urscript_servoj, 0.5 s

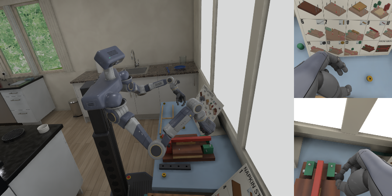R joints 33 59 -39 82 42 -101 51, 579 -216 233, -15 44 -89, 86 -38 -34, 6, tips 15 32 124, 15 61 125, 7 45 62, -10 42 56, -22 42 51. L joints 63 59 -67 83 74 -80 40, 524 268 164, -21 -62 -75, -89 -20 42, 30, tips 15 -24 124, 24 -69 126, 6 -70 125, -10 -40 66, -21 -39 60. Torso joints 658. Base. Camera 307 -1023 887, -5 90 -43, 99 -1 -13
servoj([0.5748, 1.0367, -0.6802, 1.4260, 0.7286, -1.7702, 0.8861]) # right
rq_move(239) # right
set_thumb([0.015, 0.032, 0.124]) # right
set_index([0.015, 0.061, 0.125]) # right
set_middle([0.007, 0.045, 0.062]) # right
set_ring([-0.010, 0.042, 0.056]) # right
set_little([-0.022, 0.042, 0.051]) # right
servoj([1.1040, 1.0380, -1.1755, 1.4456, 1.2990, -1.3955, 0.7015]) # left
rq_move(175) # left
set_thumb([0.015, -0.024, 0.124]) # left
set_index([0.024, -0.069, 0.126]) # left
set_middle([0.006, -0.070, 0.125]) # left
set_ring([-0.010, -0.040, 0.066]) # left
set_little([-0.021, -0.039, 0.060]) # left
set_torso([0.658])
set_base([0.000, 0.000, 0.0000])

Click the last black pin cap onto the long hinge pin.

servoj([0.5706, 1.0387, -0.6818, 1.4226, 0.7268, -1.7693, 0.8883]) # right
rq_move(255) # right
set_thumb([0.016, 0.045, 0.120]) # right
set_index([0.018, 0.047, 0.120]) # right
set_middle([0.007, 0.045, 0.063]) # right
set_ring([-0.011, 0.043, 0.056]) # right
set_little([-0.021, 0.042, 0.051]) # right
servoj([1.1037, 1.0374, -1.1745, 1.4396, 1.3007, -1.3937, 0.6962]) # left
set_thumb([0.015, -0.025, 0.124]) # left
set_ring([-0.010, -0.041, 0.065]) # left
set_base([-0.042, -0.092, -0.1125])
